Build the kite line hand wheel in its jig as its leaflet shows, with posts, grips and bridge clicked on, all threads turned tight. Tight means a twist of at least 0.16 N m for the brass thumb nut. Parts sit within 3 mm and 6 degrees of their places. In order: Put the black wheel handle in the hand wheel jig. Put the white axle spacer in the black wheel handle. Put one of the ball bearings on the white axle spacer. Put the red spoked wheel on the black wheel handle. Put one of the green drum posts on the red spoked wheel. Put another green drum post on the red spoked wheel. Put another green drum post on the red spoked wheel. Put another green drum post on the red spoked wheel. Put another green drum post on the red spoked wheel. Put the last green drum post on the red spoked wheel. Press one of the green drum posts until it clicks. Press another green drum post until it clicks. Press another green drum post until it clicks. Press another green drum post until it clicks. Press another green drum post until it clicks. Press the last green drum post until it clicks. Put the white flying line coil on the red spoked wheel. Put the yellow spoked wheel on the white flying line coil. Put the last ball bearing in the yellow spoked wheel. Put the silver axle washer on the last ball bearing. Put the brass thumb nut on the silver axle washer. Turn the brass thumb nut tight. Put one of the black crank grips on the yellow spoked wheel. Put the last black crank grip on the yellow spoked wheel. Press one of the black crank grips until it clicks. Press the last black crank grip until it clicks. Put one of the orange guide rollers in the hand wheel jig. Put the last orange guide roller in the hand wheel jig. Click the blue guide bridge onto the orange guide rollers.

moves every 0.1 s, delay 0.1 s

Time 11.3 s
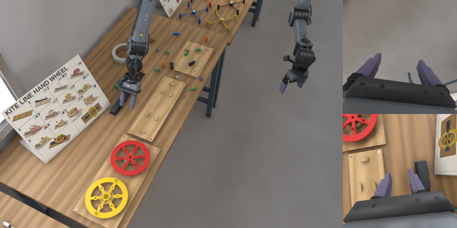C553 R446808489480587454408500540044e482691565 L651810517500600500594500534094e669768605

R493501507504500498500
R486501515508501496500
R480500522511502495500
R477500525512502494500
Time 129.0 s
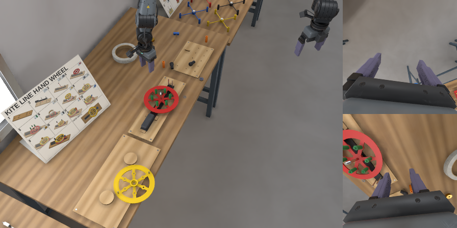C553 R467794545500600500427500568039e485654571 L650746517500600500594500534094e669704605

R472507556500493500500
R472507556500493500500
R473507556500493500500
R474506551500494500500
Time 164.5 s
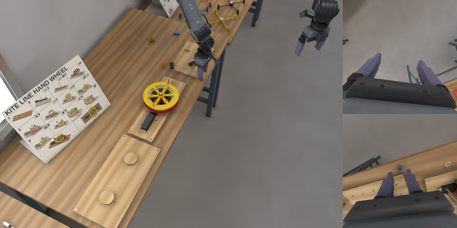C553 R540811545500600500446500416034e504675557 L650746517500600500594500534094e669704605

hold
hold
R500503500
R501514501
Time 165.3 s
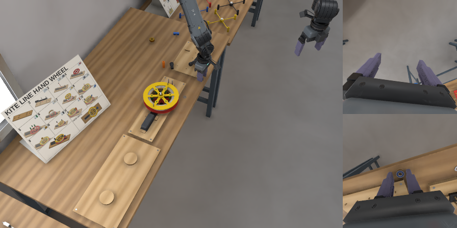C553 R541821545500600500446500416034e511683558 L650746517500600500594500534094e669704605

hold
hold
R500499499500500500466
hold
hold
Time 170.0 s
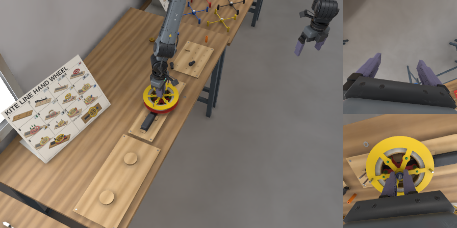C553 R487804504501600500456500410020e514677548 L650746517500600500594500534094e669704605

hold
hold
hold
R501492500
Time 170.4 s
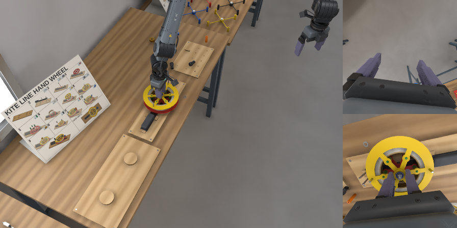C553 R487804504501600500456500410030e514677547 L650746517500600500594500534094e669704605

R501477500
R508469503500501500500
R526474510500503500500
R543489515500504500497
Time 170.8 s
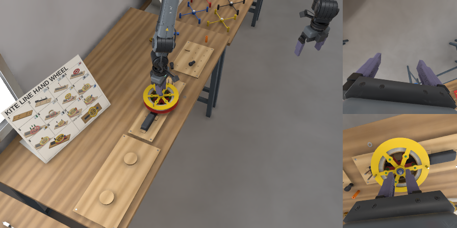C553 R490794505500600499455500411030e500663550 L650746517500600500594500534094e669704605

R550505518500505500500
R550518518501505499500
R546528516501505499500
R532534511500504500500
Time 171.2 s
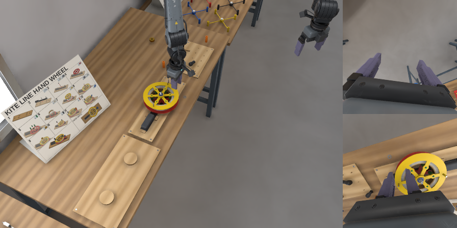C553 R511798513501600500448500415027e502666551 L650746517500600500594500534094e669704605

R515537506
R503529502
R500514500
R499504499
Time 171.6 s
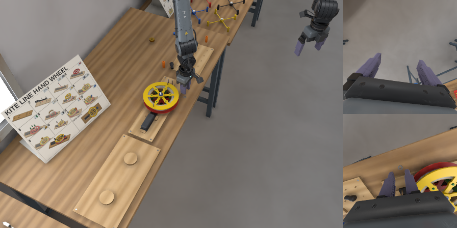C553 R518812515500600500446500416027e510676551 L650746517500600500594500534094e669704605

hold
hold
hold
hold
R499512500
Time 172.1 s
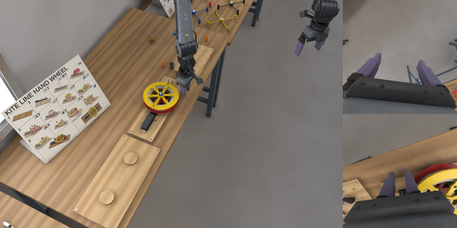C553 R517812515500600500446500416027e510676551 L650746517500600500594500534094e669704605

R499523500
R501523501
R500516500500500501500
R499509499
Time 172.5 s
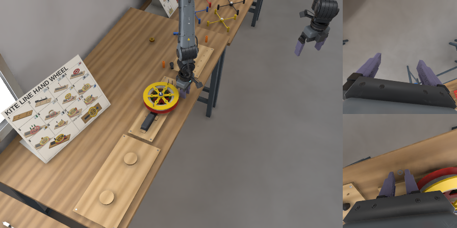C553 R517820515500600500446500416027e520685551 L650746517500600500594500534094e669704605

R500505499
R499503500
R500502500
R500502500
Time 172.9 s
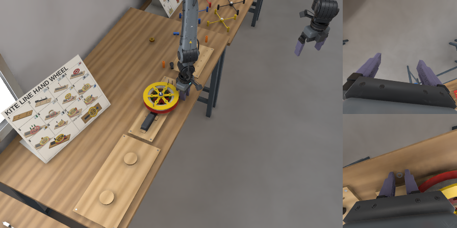C553 R517822515500600500446500416027e523687551 L650746517500600500594500534094e669704605

hold
R500502500
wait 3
R500501500500500500497
hold
hold
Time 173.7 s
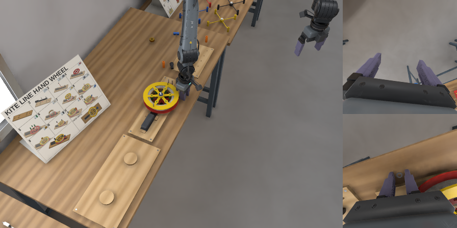C553 R517823515500600500446500416027e523687551 L650746517500600500594500534094e669704605

hold
R501501500500500500497
hold
R501501501500500500497
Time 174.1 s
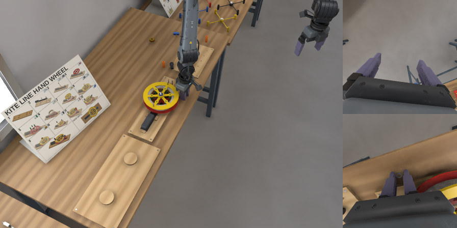C553 R517823515500600500446500416022e523687551 L650746517500600500594500534094e669704605

hold
R500501501500500500497
hold
R500501500500500500497
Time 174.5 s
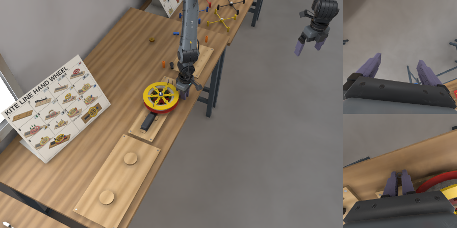C553 R517823515500600500446500416016e523687551 L650746517500600500594500534094e669704605

hold
hold
hold
R500485500
R500467500
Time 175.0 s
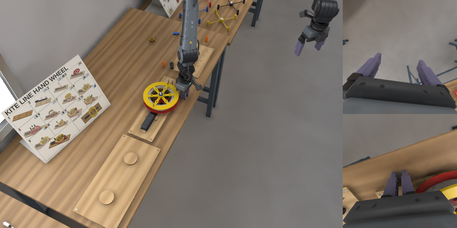C553 R517822515500600500446500416015e519684551 L650746517500600500594500534094e669704605

R492452497499502500500
R488449496500504500500
R474461493500510500500
R459477488500516500500
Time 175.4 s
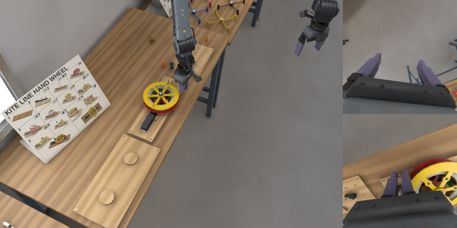C553 R513802514500600499442499419015e502667552 L650746517500600500594500534094e669704605

R451487487501518499500
R451491487501518499500
R457494488500516500500
R467496491500513500500
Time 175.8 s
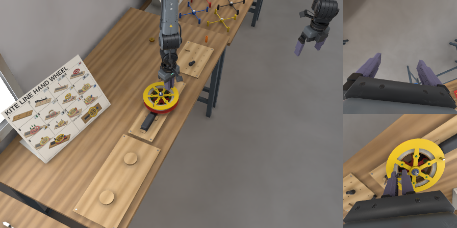C553 R492797508500600500422500437015e502667552 L650746517500600500594500534094e669704605

R482499495500507500500
R494501498
hold
R499501500500500501500
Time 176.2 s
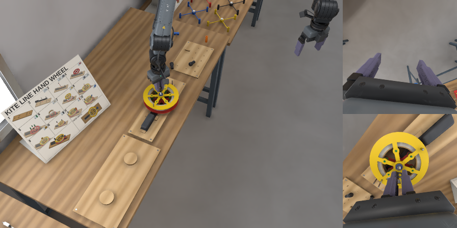C553 R486797506500600500417500444015e503668551 L650746517500600500594500534094e669704605

R499500500
hold
R501500499
R503503496
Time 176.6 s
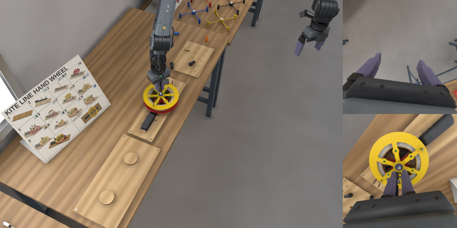C553 R486797506499600500417500444015e504668551 L650746517500600500594500534094e669704605

R505505494
R505505496
R501504499
R500504500
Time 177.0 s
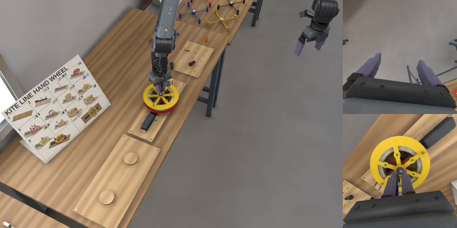C553 R487798505499600500417500444015e507671549 L650746517500600500594500534094e669704605

R500506499
R500509499
R500511500
R500509501
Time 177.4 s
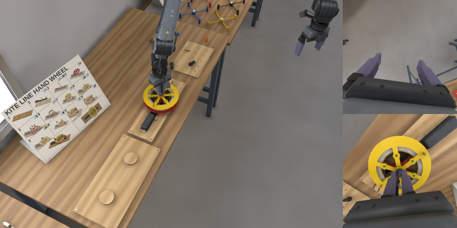C553 R487802504500600500417500444015e512676548 L650746517500600500594500534094e669704605

R500505500
R500502499
hold
hold
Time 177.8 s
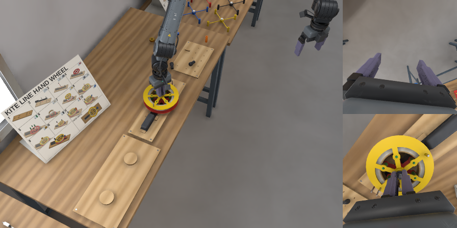C553 R487804504500600500417500444015e514678548 L650746517500600500594500534094e669704605

R500500500500500500509
hold
hold
hold
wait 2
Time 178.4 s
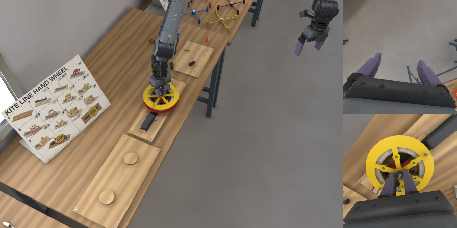C553 R487804504500600500417500444024e514678548 L650746517500600500594500534094e669704605

R500498501
R500485502
R498470504
R494471521500501500500
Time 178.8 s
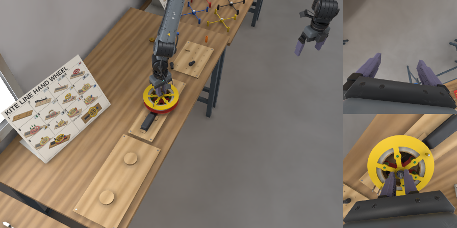C553 R487799505499600500417500444024e505669550 L650746517500600500594500534094e669704605

R494485545500502499518
R494499560
R493506562500501499500
R492509562500502499500
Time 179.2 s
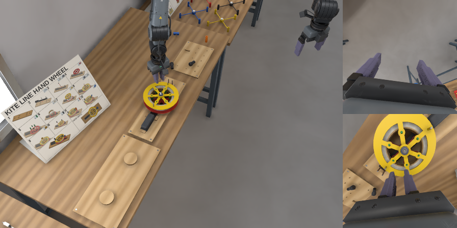C553 R484794525500600500416500446033e490657562 L650746517500600500594500534094e669704605

R492510562500502500500
R492510562500502500500
R492510562
R491510562500501500500
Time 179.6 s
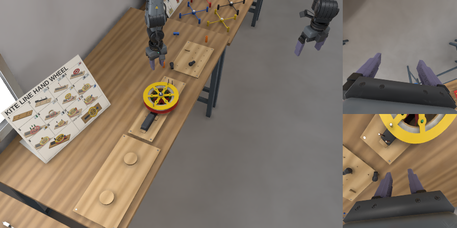C553 R481798552500600500414500448042e486655569 L650746517500600500594500534094e669704605

R492511561500502500500
R492511561
R492510562500502499500
R491510562
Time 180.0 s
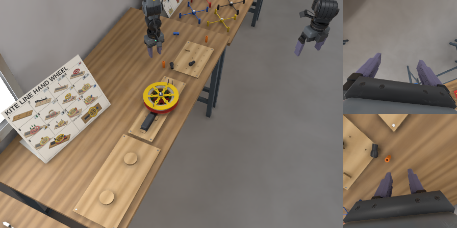C553 R477803579500600500413500450042e485659576 L650746517500600500594500534094e669704605

R492510562500502500500
R493510562
R492510561500501500500
R492509555500502500500
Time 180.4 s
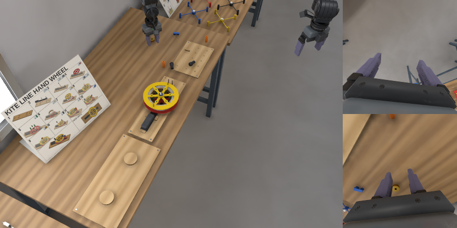C553 R473807607500600500412501453042e487667588 L650746517500600500594500534094e669704605

R494507546
R497505527
R499504509
R499502499
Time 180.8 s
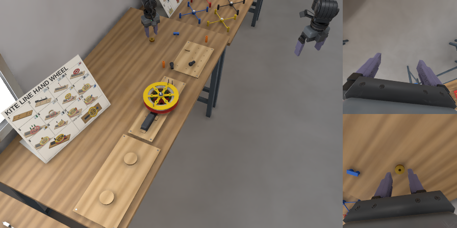C553 R471810623501600500411501454042e489672597 L650746517500600500594500534094e669704605

hold
hold
R500514500500500501500
R501526500
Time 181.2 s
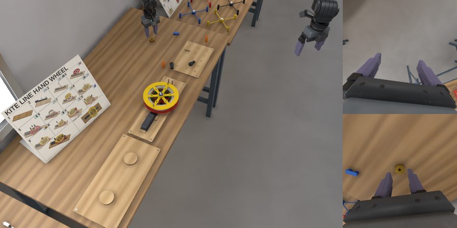C553 R471811623500600500411500454042e491675598 L650746517500600500594500534094e669704605

R503526501
R500518501
R499509499
hold
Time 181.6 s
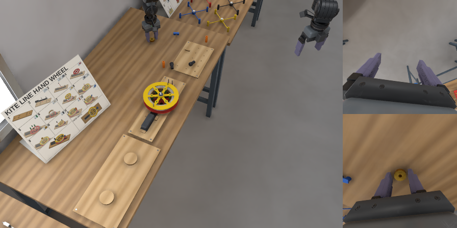C553 R471821623500600500411500454042e498683603 L650746517500600500594500534094e669704605

hold
R499499501499500500460
R500500501499500500460
R500500501500500500460
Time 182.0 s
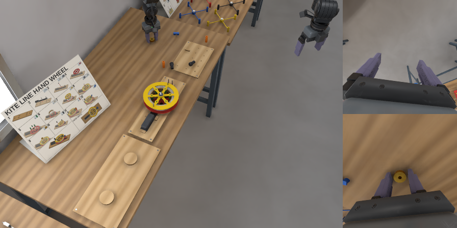C553 R471821623500600500411500454042e498683604 L650746517500600500594500534094e669704605

R500500499
R500500499500500500471
hold
hold
hold
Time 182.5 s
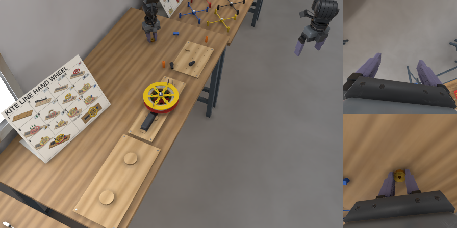C553 R471821623500600500411499454029e498683603 L650746517500600500594500534094e669704605

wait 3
R500487493500501500500
R502474484500502500500
R502475465500503500500
R507484449500505499500
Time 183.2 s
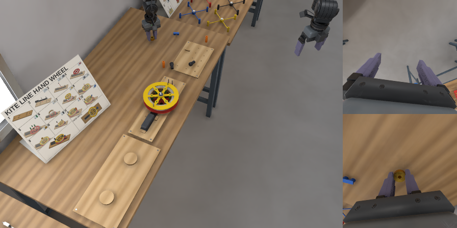C553 R472813615499600499410499457029e490673594 L650746517500600500594500534094e669704605

R510489442501506499500
R508489441501506500500
R507489441500506500500
R508490442500506500500
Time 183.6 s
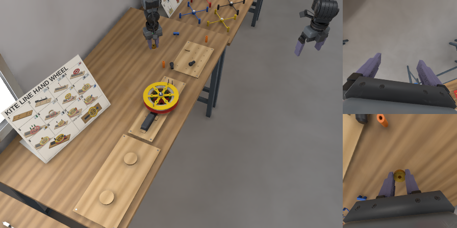C553 R476808590499600500406499465029e487664581 L650746517500600500594500534094e669704605

R508490442500506500500
R508490442500506500500
R508490442500506500500
R508490441500506500500
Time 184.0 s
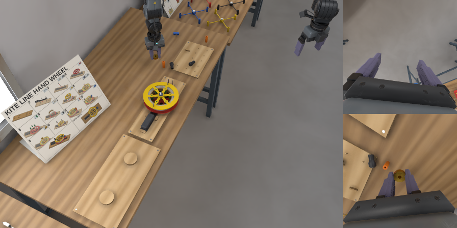C553 R479804564499600500403499474029e487659573 L650746517500600500594500534094e669704605

R507491442500506500500
R507490442500506500500
R508490442500506500500
R508490441500506500500
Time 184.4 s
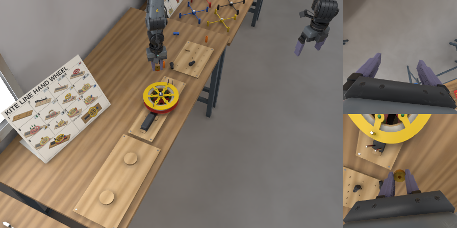C553 R483800538499600500401499483029e489660566 L650746517500600500594500534094e669704605

R508490441500506500500
R507490443500506501500
R506492451500505501500
R506494460500504500500
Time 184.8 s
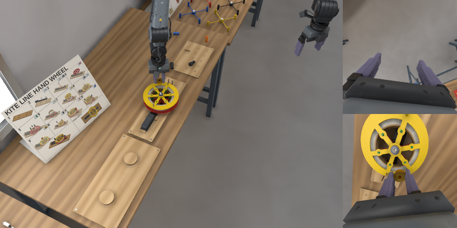C553 R486796514499600500400499492029e497665557 L650746517500600500594500534094e669704605

R503497478
R501501493
hold
hold
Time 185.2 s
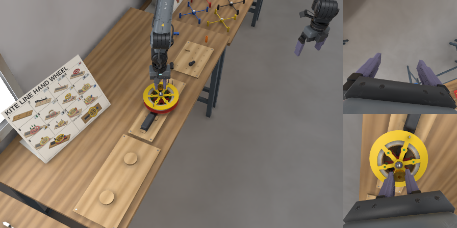C553 R487795508499600500400499494029e501668554 L650746517500600500594500534094e669704605

hold
hold
R500502494
R500504488
R501504490
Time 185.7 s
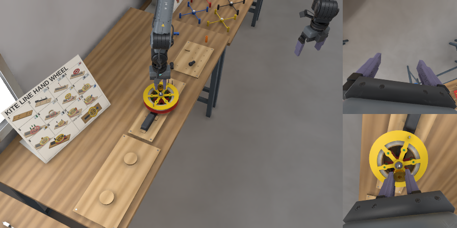C553 R487796506499600500400499494029e504670552 L650746517500600500594500534094e669704605

R500504497
R499505501
R499505500
R501506499
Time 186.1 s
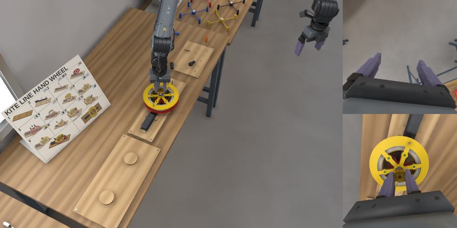C553 R487798505499600500400499494029e507672551 L650746517500600500594500534094e669704605

R500506500
R500505500
R500504500
hold
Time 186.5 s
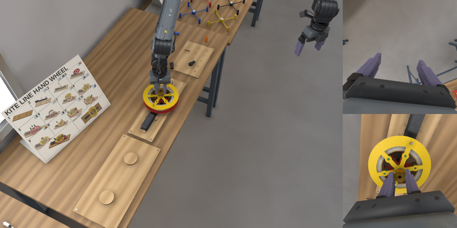C553 R487800505499600500400499494029e509674550 L650746517500600500594500534094e669704605

hold
hold
R500502500500523500500
R500502500500546500500
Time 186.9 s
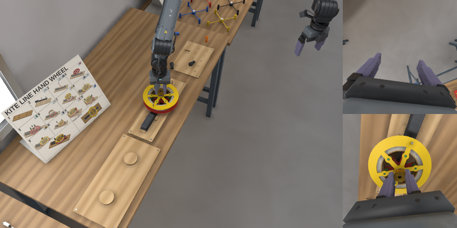C553 R487800505500600500400500507029e510675550 L650746517500600500594500534094e669704605

R500501499500554501500
R500501499500555501500
R500501499500556500500
R500501499500556500500
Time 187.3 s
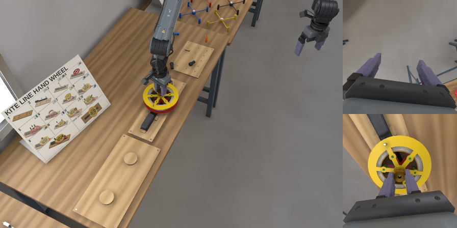C553 R487801505500600500438500578029e512678551 L650746517500600500594500534094e669704605

R500501499500555501500
R500501499500555501500
R500501499500555500500
R500501499500555500500
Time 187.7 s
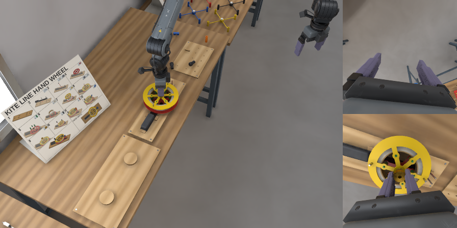C553 R487801504500600501516499599029e514680551 L650746517500600500594500534094e669704605

R500501499500556500500
R500501500500556500500
R500501500500555500500
R500501500500555500500
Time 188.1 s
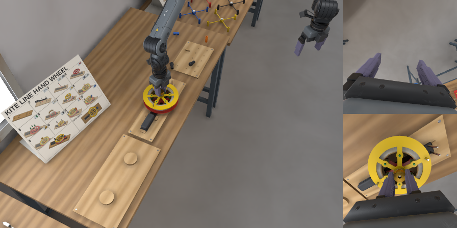C553 R487801504500600501584499555029e516682551 L650746517500600500594500534094e669704605

R500501500499555500500
R500501500499555500500
R500501500500555500500
R500501500500555500500
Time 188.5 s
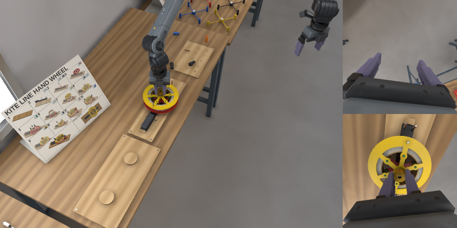C553 R487801504500600500597500475029e515683554 L650746517500600500594500534094e669704605

R500501500499555500500
R500501500499555500500
R500501500500555499500
R500501500500555499500
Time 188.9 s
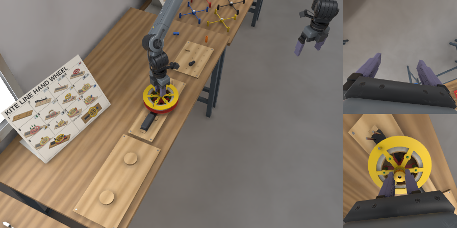C553 R487801504501600500546500411029e515686558 L650746517500600500594500534094e669704605

R500501500499555500500
R500501500499555500500e502508510
R500501500500555500500
R500501500500555500500
